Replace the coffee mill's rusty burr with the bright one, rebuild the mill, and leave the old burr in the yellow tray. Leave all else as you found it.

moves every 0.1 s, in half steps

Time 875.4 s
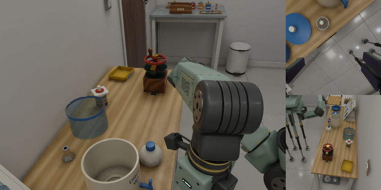C533 R521603310490600501578507562120e531578393

hold
B500499500
B500496500
B499491500
B498486500
B498482500
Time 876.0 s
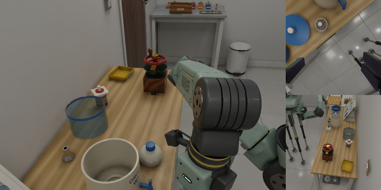C533 R522604313490600501578507562120e532578396

B498477500
B497473500
B496469500
B496466500
B496463500
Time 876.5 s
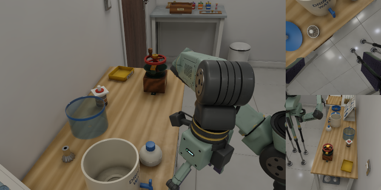C533 R525603327490600501578507562120e535578410

B496461500
B496460500
B496457500
B495455500
B495455500
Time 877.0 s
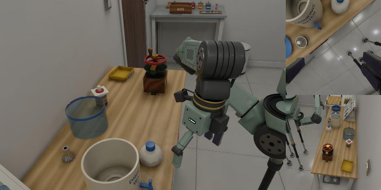C533 R530604349490600501578507562120e540578431

B495454500
B495455500
B495455500
B495456500
B496458500
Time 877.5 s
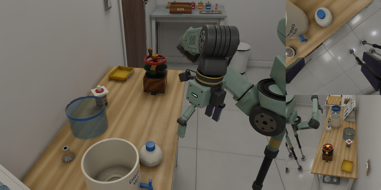C533 R536603372490600501578507562120e546578454

B496460500
B496461500
B496464500
B496467500
B497471500
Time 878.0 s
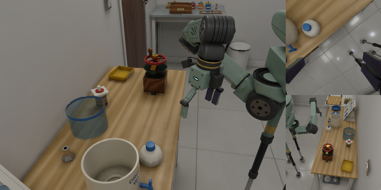C533 R540603391490600501578507562120e550578474

B497475500
B498478500
B498483500
B499487500
B499492500
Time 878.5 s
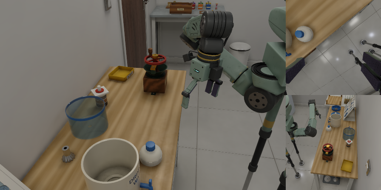C533 R543603401490600501578507562120e553578484

hold
hold
hold
R495496522502500502460
R490490548504500506460
